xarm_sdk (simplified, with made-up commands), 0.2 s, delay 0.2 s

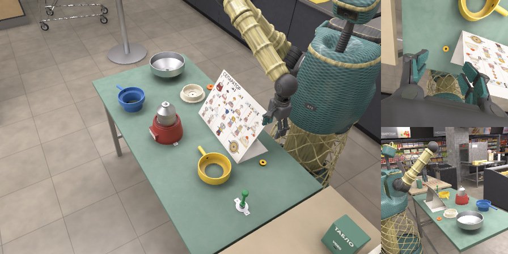R 507 -47 270, 0 0 -100, -39 -92 0, 77. Base. Camera 1439 263 1192, -54 -45 -71, -65 76 0
arm.set_servo_cartesian([507.4, -46.5, 269.9, 179.8, 0.1, -22.9])
arm.set_gripper_position(588)
base.move(0.0, 0.0, 0.0)

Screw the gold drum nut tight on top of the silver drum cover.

arm.set_servo_cartesian([504.9, -39.7, 170.3, 180.3, -0.1, -20.7])
